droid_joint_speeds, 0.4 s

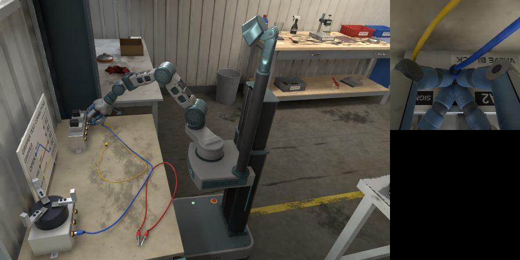R joints 70 -45 35 87 -21 19 -62, 696 -300 67, 66 7 -75, 46 76 47, 5, tips 0 -16 154, 16 0 154, 0 8 151, -9 0 151. Torso joints 500. Base. Camera 417 1074 928, -20 -80 -56, -98 19 7

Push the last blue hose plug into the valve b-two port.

[0.00, 0.00, 0.00, 0.00, 0.00, 0.00, 0.00, 0.77, 0.000, -0.073, 0.033, 0.098, 0.000, 0.051, 0.000, 0.090, 0.048, -0.089, 0.000, 0.048, 0.000, 0.000, 0.000, 0.000]
